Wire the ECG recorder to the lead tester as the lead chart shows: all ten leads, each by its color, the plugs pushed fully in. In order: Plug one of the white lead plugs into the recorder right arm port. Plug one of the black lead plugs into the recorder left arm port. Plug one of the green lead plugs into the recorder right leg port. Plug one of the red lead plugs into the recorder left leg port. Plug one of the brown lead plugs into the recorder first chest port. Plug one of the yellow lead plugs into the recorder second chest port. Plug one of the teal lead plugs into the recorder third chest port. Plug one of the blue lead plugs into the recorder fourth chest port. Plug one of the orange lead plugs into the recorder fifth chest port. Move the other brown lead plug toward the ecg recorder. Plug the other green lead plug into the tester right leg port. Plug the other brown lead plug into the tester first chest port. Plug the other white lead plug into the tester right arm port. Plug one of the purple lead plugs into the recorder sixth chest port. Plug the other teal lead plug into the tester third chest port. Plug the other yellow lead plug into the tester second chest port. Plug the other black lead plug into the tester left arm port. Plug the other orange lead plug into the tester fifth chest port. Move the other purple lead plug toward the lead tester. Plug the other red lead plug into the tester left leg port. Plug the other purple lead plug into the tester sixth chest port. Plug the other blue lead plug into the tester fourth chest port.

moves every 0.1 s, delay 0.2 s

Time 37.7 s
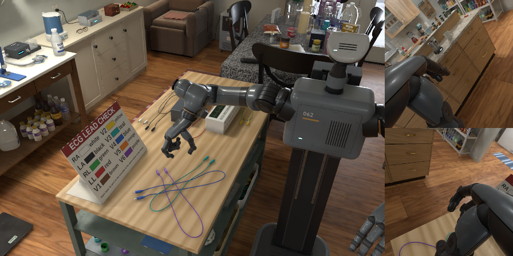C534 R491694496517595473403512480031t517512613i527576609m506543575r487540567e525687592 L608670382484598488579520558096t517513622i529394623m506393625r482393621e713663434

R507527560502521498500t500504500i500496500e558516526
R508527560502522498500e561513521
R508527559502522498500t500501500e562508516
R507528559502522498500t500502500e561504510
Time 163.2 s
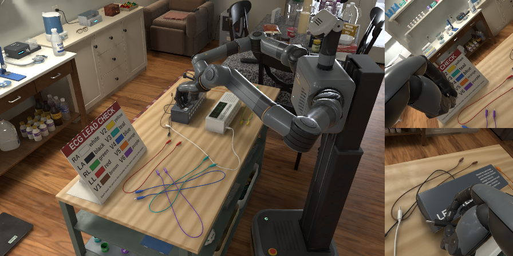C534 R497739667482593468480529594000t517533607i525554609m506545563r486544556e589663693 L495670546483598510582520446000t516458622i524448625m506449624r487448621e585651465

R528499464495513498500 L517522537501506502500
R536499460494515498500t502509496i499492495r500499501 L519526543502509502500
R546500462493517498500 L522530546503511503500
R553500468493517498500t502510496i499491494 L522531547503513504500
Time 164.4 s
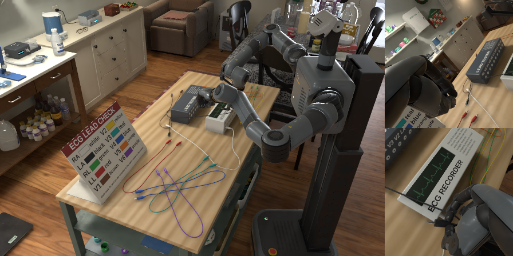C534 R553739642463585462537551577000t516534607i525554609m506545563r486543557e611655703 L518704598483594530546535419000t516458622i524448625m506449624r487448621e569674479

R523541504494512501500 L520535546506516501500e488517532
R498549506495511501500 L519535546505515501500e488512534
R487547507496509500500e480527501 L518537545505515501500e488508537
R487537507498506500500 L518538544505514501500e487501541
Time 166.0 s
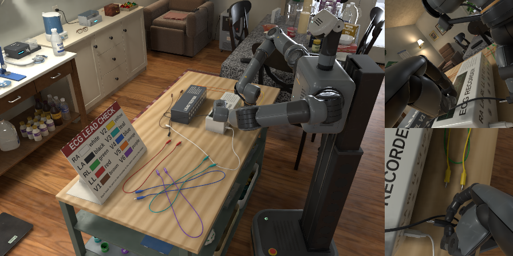C534 R567766645449578464556562555000t518533607i525554609m506545563r486543556e615662704 L540746649502585553496553415000t516458622i524448625m506449624r487448621e555676527

R488509509494498489500 L500515502502502498500
R489506508494498490500t502508497 L500513501
R492503505496499494500t502510496i499491494 L500511499
R494501503t501510496i499491495 L501509498t501495499i499507498m500503499r500504500
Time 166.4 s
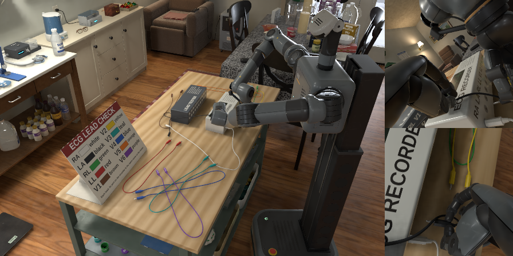C534 R564769648458581459562558552000t518533607i525554609m506545563r486543557e613663704 L540750650505584554495555416000t516458622i524448625m506449624r487448621e555676532

R496501502t501508497i499493496 L501510498t502487495i499514495m500507497
R496501503 L500511499t504479490i498520492m500510495
R495501503i499492496 Lt504481491
R495500503t502508497 Lt503486494i499517493m500508496
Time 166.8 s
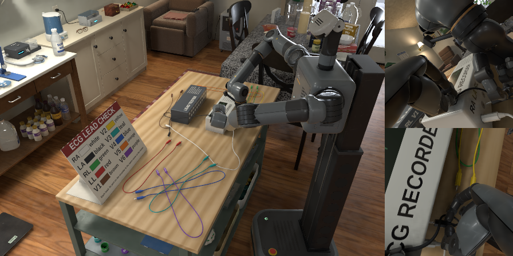C534 R561770649463582456565557551000t516534607i525554609m506545563r486543557e612664704 L540752649505583555495555417000t516454620i524447625m506449625r487451621e556677533

R496500502 Lt503491497i499513495m500506497
Lt502496499i499510496m500505498
Lt501501501i499508497m500504499
hold
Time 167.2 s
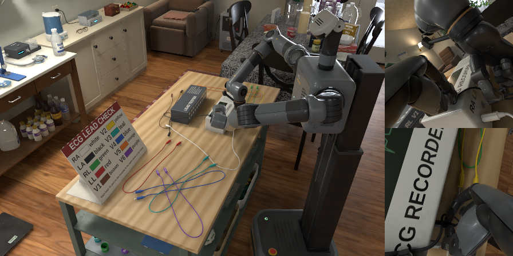C534 R560770650463582456565557551000t516534607i525554609m506545563r486543557e612664704 L540753649505583556495556417000t516453620i524447626m506448625r487452621e556677533

hold
hold
R498501501
R498502502
R498502502
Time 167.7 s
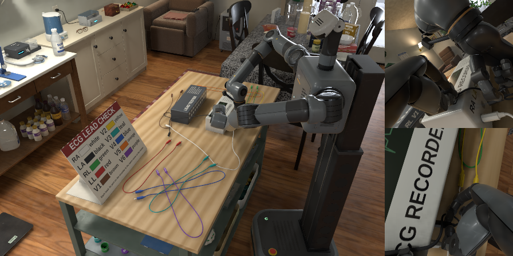C534 R560770650463582456565557551000t516534607i525554609m506545563r486543557e612665704 L540752649505583556495556417000t516453621i524447626m506449625r487452621e556677533

hold
hold
R497500502 L500511500
R495500502 L501512500
R493500503t503510496i499491494 L501513500
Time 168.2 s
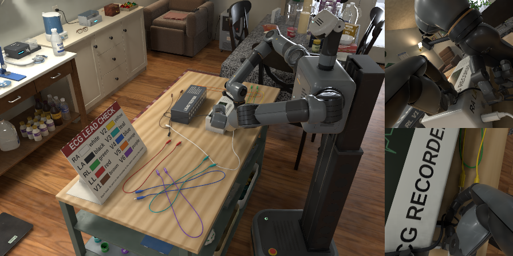C534 R559770650463582456565557551000t516534607i525554609m506545563r486543557e612665704 L540752649505583556495556417000t516453621i524447626m506449625r487452621e556677533

R491500503t503511495i499489493 L500514500
R490500504t504513494i499487492
R489500505t504514494i499486491
R489500506t505516492i499484489
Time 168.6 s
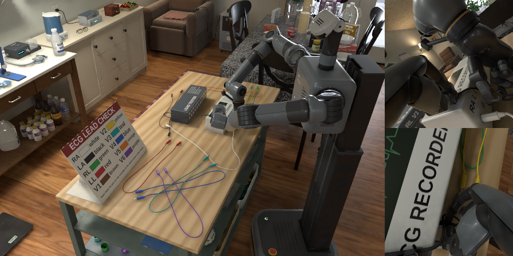C534 R558770650463582456565557551000t515535607i525554609m506545563r486543557e611665703 L540753649505583556495556418000t516453621i524446626m506448625r487452621e556678533

R487500506t506517491i499483488
R487500506t507517491i499482487
R487500506
hold
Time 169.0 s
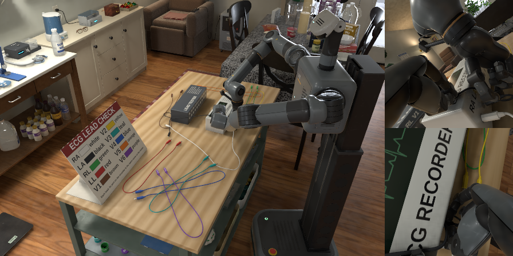C534 R557770651464582456565556551000t512537607i525554610m506545563r486543557e611666703 L540753649505583556495556418000t516453621i524446626m506448625r487452621e556678533

hold
hold
R491500504
R494500502501499502500
R496500500
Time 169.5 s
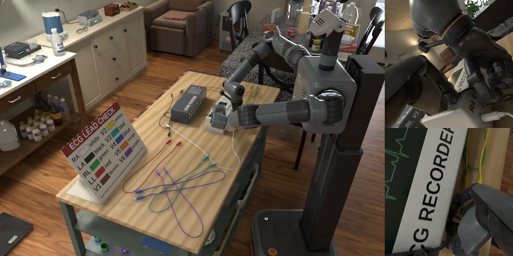C534 R557770651464582456565556551000t511537606i525554610m506545563r486543557e611666703 L540753649505583556495556418000t516453621i524446626m506448625r487452621e556678533

R497500499
R495500500
R493500502
R491500503
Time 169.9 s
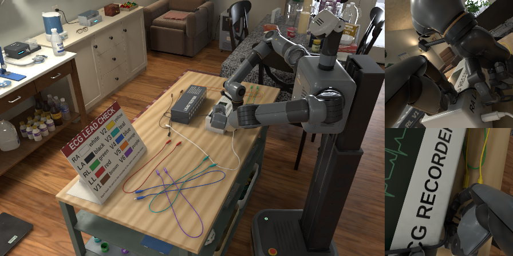C534 R557770651462582456564557552000t513537607i525555610m506545563r486543557e611665703 L540753649505583556495556418000t516453621i524446626m506448625r487452621e556678533

R489500504
R487500505
R487500505
hold
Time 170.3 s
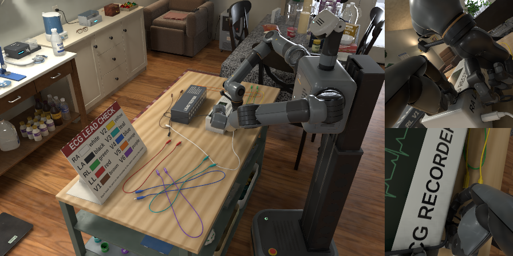C534 R557770651463582456564557552000t512537606i525554610m506545563r486543557e610666703 L540753649505583556495556418000t516453621i524446626m506448625r487452621e556678533

hold
R490500503
R493500501499500502500
R496501500
R497501498
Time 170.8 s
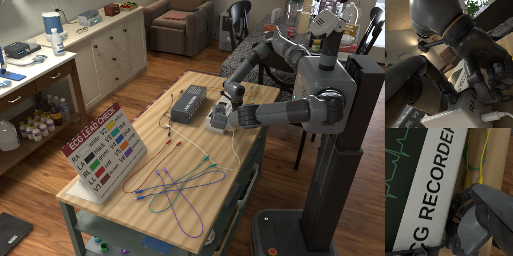C534 R556770651463582456564557551000t512537606i525555610m506545563r486543557e610666703 L540753649505583556495556418000t516453621i524446626m506448625r487452621e556678533

R495501499
R492501501
R490501503
R489500504
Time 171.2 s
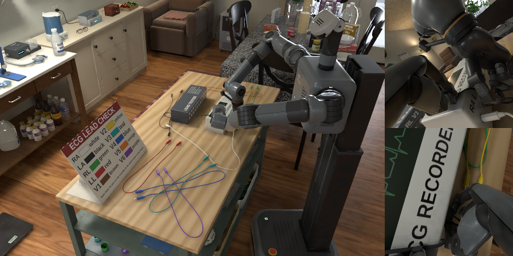C534 R557770650462581456564558551000t513537607i525555610m506545563r486543557e611666703 L540753649505583556495556418000t516453621i524446626m506448625r487452621e556678533

R488500504
R487500504
hold
hold
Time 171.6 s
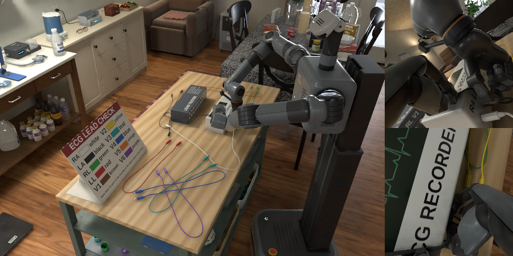C534 R555770651462581456564558551000t512537606i525554610m506545563r486543557e610666703 L540753649505583556495556418000t516453621i524446626m506448625r487452621e556678533

hold
R495501500t508514493i499484489m500500501
R500500499t505505498i499494495m500499505r500499504
R501500498t503494500i501506498m500500506r500500507
R501501498t502490501i501511499m500499508r500498509 L500512500
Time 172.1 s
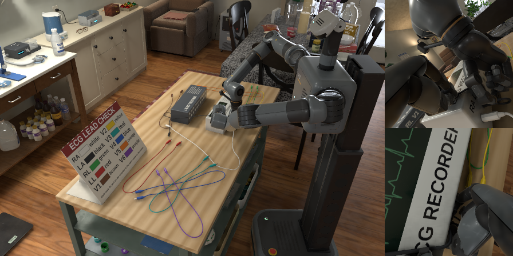C534 R555770651462581456564558551000t512537607i525555610m506545563r486543557e610666703 L540753649505583556495556418000t516453621i524446626m506448625r487452621e556678533

Rt503489502i501511500m500499507 L500504500499500500500
R500502501500500499500t503493501m500500505 L500494499
R500501500t502498500 L498483495500499500500t501500501e497488487
R502497500 L494471490500498501500t502497499
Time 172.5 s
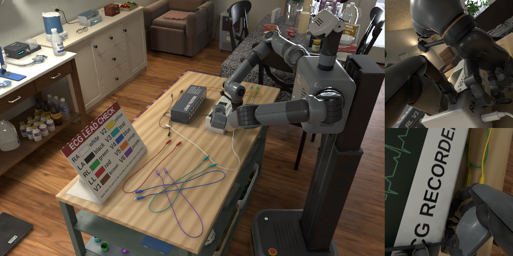C534 R556770650462581455563558551009t516528608i526564608m506543572r487540566e611666703 L540752649505583556495556417000t516453621i524446626m506448626r487452621e556678533

R505485505t500501500 L487461483498495501500t502495498i499508497m500503498
R507470511501502500500 L480455478497492500500t502494498i499509497
R508455510503505500500i500499500 L472455475496490500500t502493498i499510497m500504498
R509446510504508499500 L465458473495489500500t502492498i499508497m500503498r500496500
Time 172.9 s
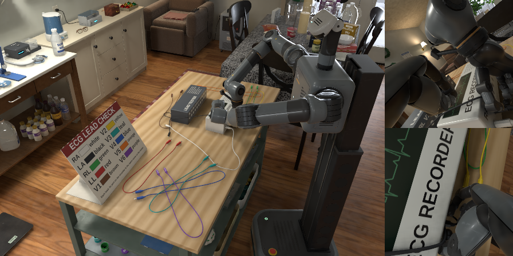C534 R557767651462581456564558551012t518526608i526567609m506544574r487540566e612663704 L536741645502583555498555417000t516456622i524448625m506450625r487452621e554672523

R511448523505510498500 L459463471495488499500t502494498i500506497m500502498
R514455538506511498500 L456466471495487499500t501501500i500502499m500500499
R517465549506512498500 L456469472495486499500
R519472555506513497500 L456470470495485499500t500502500i500503499
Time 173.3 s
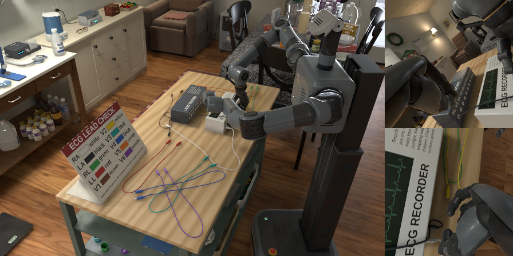C534 R561746658459584465570554547012t518527608i526566609m506544574r487540566e624648704 L521723633494587549513549414000t516456622i524448625m506449625r487450621e556671507

R520477557506513497500e534477486 L458471465494485499500
R520479558507514497500 L462469460494485499500
R519480558507515496500 L469469456494484498500i500502499
R519481558507515495500 L476468454495484498500
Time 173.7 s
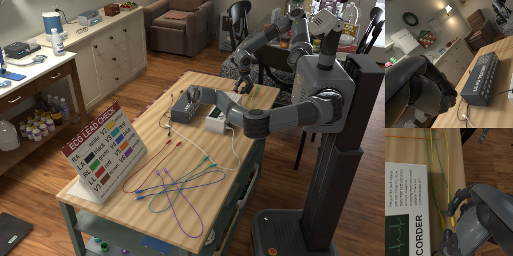C534 R568733682456588481580548537012t518527608i526566609m506544574r487540566e641634698 L502709619486591540532542415000t516457622i524447625m506449625r487448621e557664500

R519483558507515495500 L483469451495485498500
R519484558507515495500 L490469448495485497500
R519484559506515494500e502500500 L497469446495485496500t500501500
R520485559506515494500 L503471445495486496500
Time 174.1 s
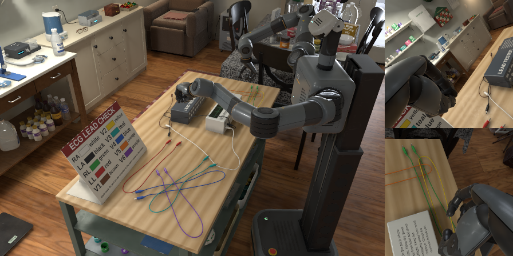C534 R577725708460592500589539522012t518527608i526566609m506544574r487540566e648629694 L491696598481594529553535423000t516457622i524447625m506449625r487448621e562656490

R519486559506515494500 L506472445496487497500e528478471
R519487559506515493500 L507472445496488497500e530479473
R519488559505515493500 L508474446496489496500e530483476
R518490560504514494500 L508476448497490496500e529486480
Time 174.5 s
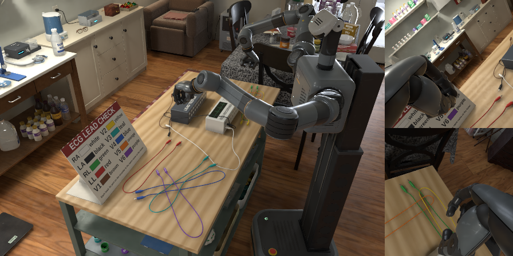C534 R584719731468594513595531507012t518527608i526566609m506544574r487540566e647629694 L491684577480596520569528433000t516457621i524447625m506449624r487448621e573647476

R518493560504514494500 L506481456498492497500e525490484
R518498557504513493500 L504486466498495498500e519493489
R514513549504512493500 L502493480
R510529537503510494500 L500498494
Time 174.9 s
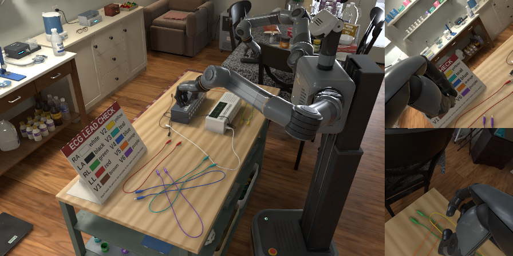C534 R594713761483595525597521484012t518527608i526566609m506544574r487540566e640635699 L495672551482598512581522445000t516457621i524447625m506449624r487448621e586641467

R504538520503508495500
R500538506503507497500
R499524499502504498500
R500508498
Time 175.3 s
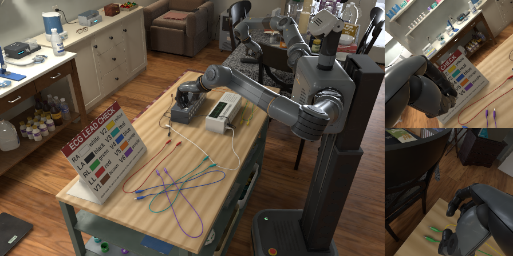C534 R599723778496595530594513470012t518527608i526566609m506544574r487540566e627649704 L496670546482598511582521446000t516457621i524447625m506449624r487448621e589640465

hold
hold
hold
Lt500501500
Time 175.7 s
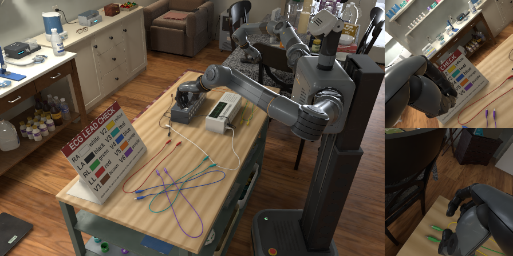C534 R599729778499595532593512466012t518527608i526566609m506544574r487540566e625653705 L496670546483598511582520446000t516457621i524447625m506449624r487448621e589640465

R500502500 L500502500
R500506500e500506500 L500506500e500506500
R500513500e500513500 L500513499e500514500
R500520500e500518500 L500520500e500519500
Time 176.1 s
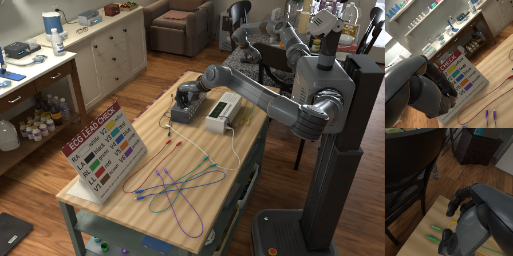C534 R599729778499595532593512467012t518527608i526566609m506544574r487540566e625653705 L496670546483598511582520446000t516458621i524447625m506449624r487448621e589640465

R500525500e499521500 L500525500e500521500
R500524500e499522500 L500525500e500521500
R500521500e500521500 L500522500e500521500
R501519500e501520500 L501519500e500520500
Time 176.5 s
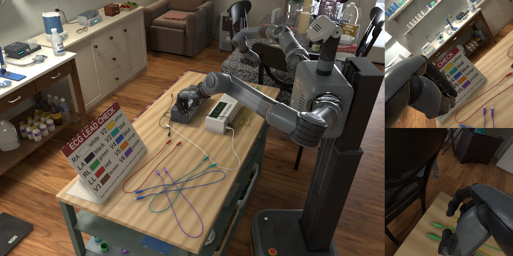C534 R599738778499595532593512467012t518527608i526566609m506544574r487540566e624660705 L496679546483598511582520446000t516458621i524447625m506449624r487448621e589648465

R500519500e500520500 L501520500e500520500
R500520500e500519500 L500520500e500520500
R500518500e501518500 L500518500e500519500
R500517500e501518500 L500517500e500518500
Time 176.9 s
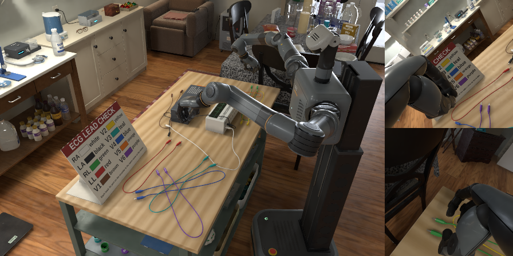C534 R599747778499595532593512467012t518527608i526566609m506544574r487540566e624669705 L496688546483598511582520446000t516458621i524447625m506449624r487448621e589657465

R500518500e500518500 L500517499e500518500
R500517499e500517500 L500516499e500517501
R500517499e501518500 L500518500e500518501
R500516500e501518500 L500516500e500519501
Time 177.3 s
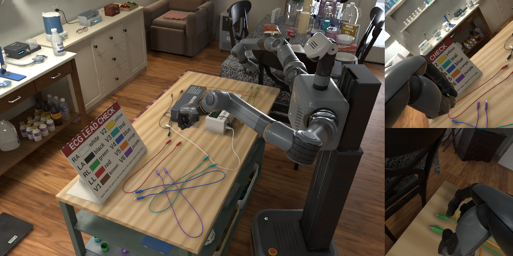C534 R599755778499595532593512467012t518527608i526566609m506544574r487540566e624678705 L496696546483598511582520446000t516458621i524447625m506449624r487448621e589665465

R501511501e501514500 L500511500e499515501
hold
hold
R500500499
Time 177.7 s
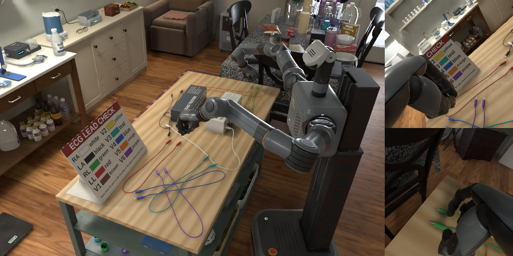C534 R599761778499595532594512467012t518527608i526566609m506544574r487540566e625685705 L495702546483598511582520446000t516458621i524447625m506449624r487448621e589672465

hold
hold
R501510500500501499500
R502520500500503499500
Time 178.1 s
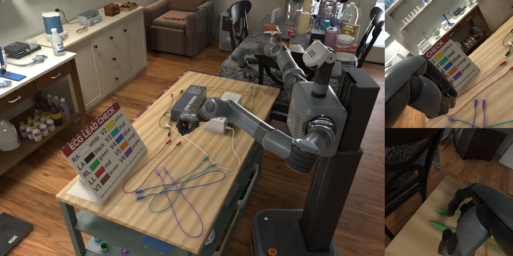C534 R599761778499595532593512467012t518527608i526566609m506544574r487540566e625685705 L496702546483598511582521446000t516458621i524447625m506449624r487448621e589673465

R502525500500503499500
R501522500500502499500
R501513500
hold
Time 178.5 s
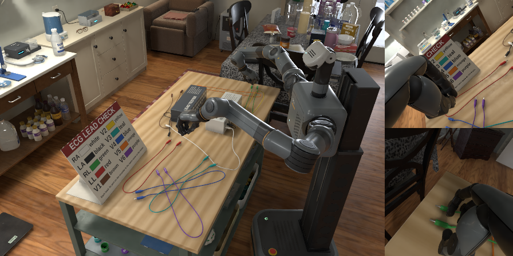C534 R600768778501595532593511464012t518527608i526566609m506544574r487540566e622690705 L496702546483598511582520446000t516458621i524447625m506449624r487448621e589673465

hold
R500500499
R500501500500501500500
R504504499500503500500
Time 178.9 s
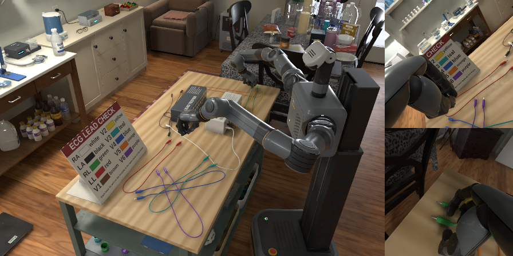C534 R600771778502595532592510463012t518527608i526566609m506544574r487540566e621692705 L496702546483598511582520446000t516458621i524447625m506449624r487448621e589673465

R507507497501505499500
R505509498501504499500
R501508499500502500500
R499505500
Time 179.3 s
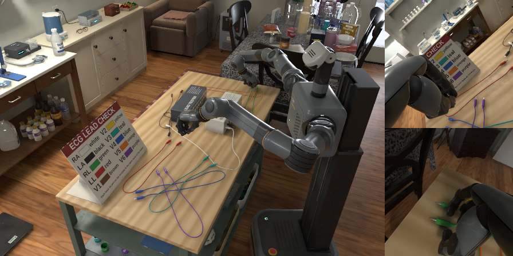C534 R602773777504594532591510459012t518527608i526566609m506544574r487540566e621693705 L496703546483598511582520446000t516458621i524447625m506449624r487448621e589673465

R497502501
R496502501
R496502501
R497502501
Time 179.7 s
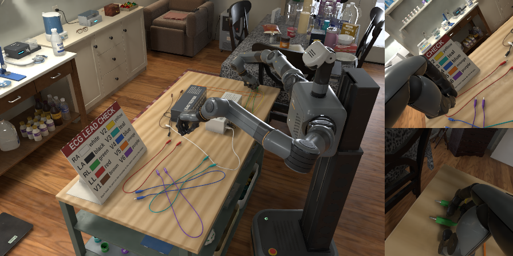C534 R601775777505595532590510458012t518527608i526566609m506544574r487540566e620695705 L496703546483598511582520446000t516458621i524447625m506449624r487448621e589673465

R497502501
R496501501
R496501501
hold
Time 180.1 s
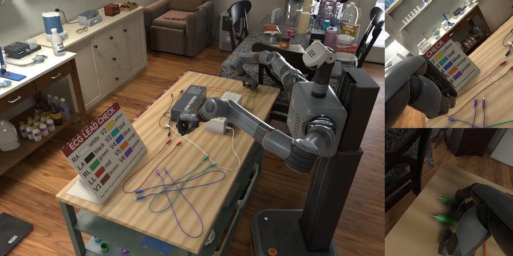C534 R600776778505595532590510458012t518527608i526566609m506544574r487540566e618697705 L496703546483598511582520446000t516458621i524447625m506449624r487448621e589673465

hold
hold
hold
hold
R501499499
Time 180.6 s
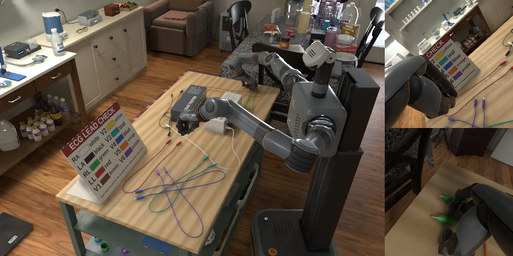C534 R599777778505594532590510458012t518527608i526566609m506544574r487540566e617698705 L496703546483598511582520446000t516458621i524447625m506449624r487448621e589673465

hold
hold
hold
hold
R500502501
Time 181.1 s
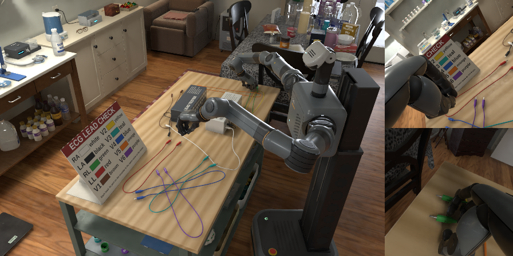C534 R599776778505594532590510458012t518527608i526566609m506544574r487540566e618698705 L496703546483598511582520446000t516458621i524447625m506449624r487448621e589673465

R500505501
R500506501
R499505500 Lt500500501
R500500500
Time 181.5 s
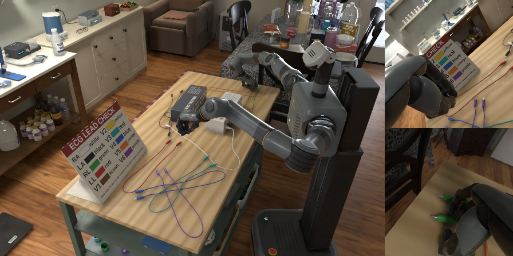C534 R599777778505594532590510458012t518527608i526566609m506544574r487540566e617699705 L496703546483598511582520446000t516458621i524447625m506449624r487448621e589673465

Ri500500501
hold
hold
R499500500
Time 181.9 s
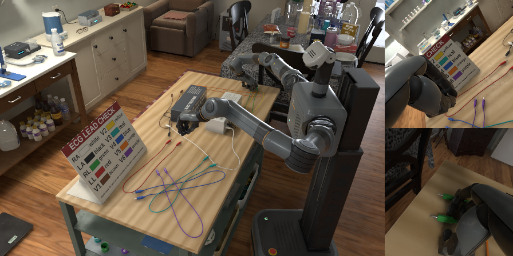C534 R599778778505594532590510458011t518527608i526566609m506544574r487540566e617699705 L496703546483598511582520446000t516457622i524447625m506449624r487448621e589673465

Lt500501500
Rt500504500i500496500
R500500501499499501500t500505500i500495500
Ri500495500
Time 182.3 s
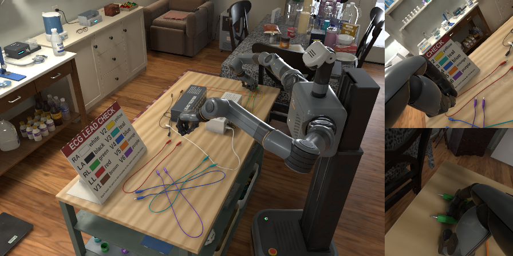C534 R599778778505594532590510458011t518527608i526566609m506544574r487540566e617699705 L496703546483598511582520446000t516457622i524447625m506449624r487448621e589673465

Ri500495500
R500501500i500495500
Rt500501500i500495500
Rt500503500i500495500
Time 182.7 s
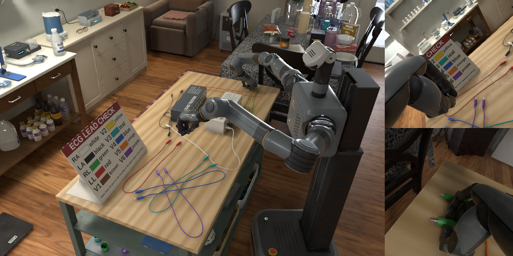C534 R599778778504595532590510458004t518532608i525560609m506544574r487540566e617699705 L496703546483598511582520446000t516458622i524447625m506449624r487448621e589673465

Rt500500499i500499499
Rt501507496i500494496m500500498r500500499
Rt501513493i499489492m500500497r500500497
Rt502516492i499486491m500500497
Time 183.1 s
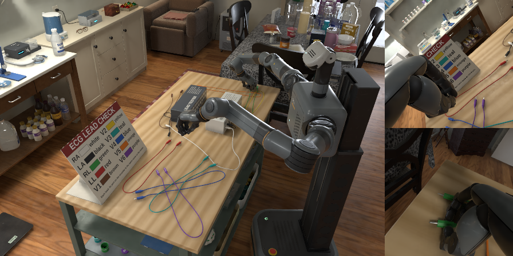C534 R599778778504595532590511458001t518532608i525556609m506544574r487540566e617699705 L496703546483598511582521446000t516458622i524447625m506449624r487448621e589673465

Ri499486492m500500497r500500497
Rt502511496i499490495m500500497r500500497
Rt502506498i499493497m500500497
Rt502507498m500500497r500500497
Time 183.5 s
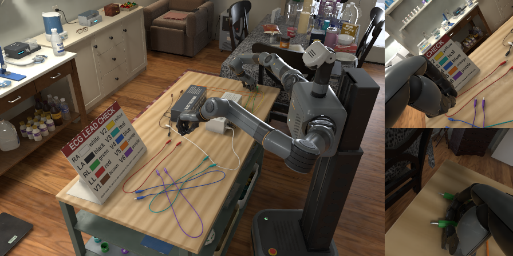C534 R599778778504595532590510458000t516534606i525554608m506544571r487540563e617699705 L496703546483598511582520446000t516458622i524447625m506449624r487448621e589673465

R499497498m500500497
R498487492500499500500m500500497r500501497
R495477484500498501500 L502501504
R493473474500495502500t502509496i499491495m500500497r500501498 L508504515500501500500
